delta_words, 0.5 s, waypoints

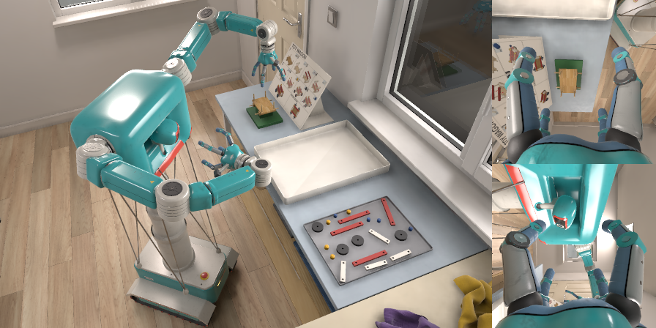R -171 835 994, -77 -2 64, 46 -71 54, 104, tips 0 -59 123, 59 0 123, 0 59 123, -59 0 123. L 44 881 1517, 0 100 0, -40 0 -92, 126, tips 0 73 123, 73 0 123, 0 -73 123, -73 0 123. Base. Camera 1203, -4 68 73, 100 6 0

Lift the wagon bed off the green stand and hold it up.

R right 15 down 15 away 25 tipaway 29 cw 4 tipleft 21 open 1t500500500i500500500m500500500r500500500 L left 20 down 100 away 120 ccw 3 B500500500
